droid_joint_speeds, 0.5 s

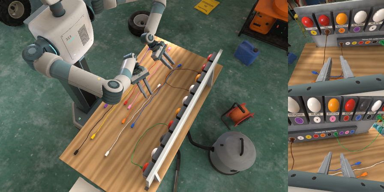R joints 85 -3 -116 107 -133 101 -41, 569 45 196, 65 -26 -71, -37 -93 0, 32. L joints 86 57 -116 132 -160 73 -78, 597 307 228, 70 8 -71, 12 -99 0, 32. Torso joints 876. Base. Camera 911 -521 1446, -26 38 -89, 85 53 -2

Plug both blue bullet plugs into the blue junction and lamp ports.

[-0.10, 0.09, -0.11, -0.17, 0.23, 0.07, 0.47, 0.75, -0.22, -0.06, 0.05, -0.26, 0.01, 0.30, 0.44, 0.75, 0.000, 0.000, 0.000, 0.000]
